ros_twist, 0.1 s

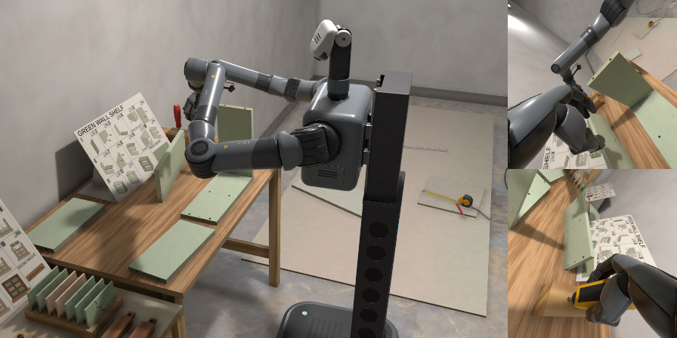R 695 -437 158, 23 -13 -96, 50 87 0, 40, tips 5 17 122, 26 69 124, 6 78 124, -14 68 121. L 539 -114 328, 26 1 -97, -3 100 0, 44, tips 16 -17 124, 26 -77 124, 6 -77 124, -15 -77 121. Base. Camera -170 1546 1092, 26 -84 -48, -96 -29 -1

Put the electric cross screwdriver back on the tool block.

right_twist: {linear: {x: 0.008, y: 0.007, z: -0.007}, angular: {x: 0.00, y: 0.00, z: 0.00}}
right_gripper: {position: 0.042}
right_thumb: {thumb_x: -0.002, thumb_y: -0.010, thumb_z: 0.000}
right_index: {index_x: 0.001, index_y: 0.011, index_z: 0.001}
right_middle: {middle_x: 0.000, middle_y: 0.000, middle_z: 0.000}
right_ring: {ring_x: 0.000, ring_y: 0.014, ring_z: 0.000}
left_twist: {linear: {x: 0.004, y: 0.006, z: 0.005}, angular: {x: 0.00, y: 0.00, z: 0.00}}
left_gripper: {position: 0.044}
left_thumb: {thumb_x: 0.000, thumb_y: 0.000, thumb_z: 0.000}
left_index: {index_x: 0.000, index_y: 0.000, index_z: 0.000}
left_middle: {middle_x: 0.000, middle_y: 0.000, middle_z: 0.000}
left_ring: {ring_x: 0.000, ring_y: 0.000, ring_z: 0.000}
cmd_vel: {linear: {x: -0.002, y: 0.000}, angular: {z: -0.01}}
